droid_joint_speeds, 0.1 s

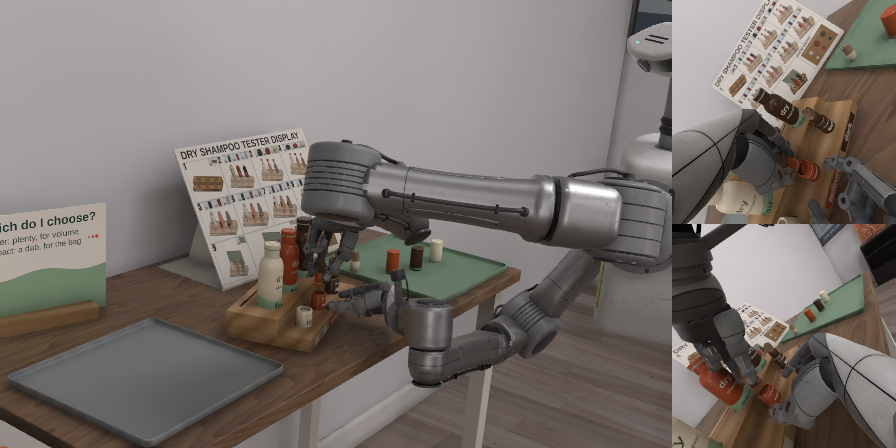R joints 31 -2 -64 87 -54 -112 166, 589 28 892, 97 5 -26, 5 -100 0, 27, tips 14 21 134, 16 81 135, 7 47 80, -11 44 71. L joints 87 43 -95 121 36 -74 81, 631 29 936, 19 21 -96, -90 43 -9, 12, tips 16 -36 134, 26 -65 136, 7 -65 135, -11 -47 60. Torso joints 679. Base. Camera -22 1462 1497, 39 -88 -28, -90 -42 7

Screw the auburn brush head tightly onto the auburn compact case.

[0.00, 0.00, 0.00, 0.00, 0.00, 0.00, 0.00, 0.74, 0.000, 0.000, 0.000, 0.000, 0.000, 0.000, 0.000, 0.000, 0.000, 0.000, 0.000, 0.000, 0.00, 0.00, 0.00, 0.00, 0.00, 0.00, 0.00, 1.00, 0.000, 0.000, 0.000, 0.000, 0.000, 0.000, 0.000, 0.000, 0.000, 0.000, 0.000, 0.000, 0.000, 0.000, 0.000, 0.00]
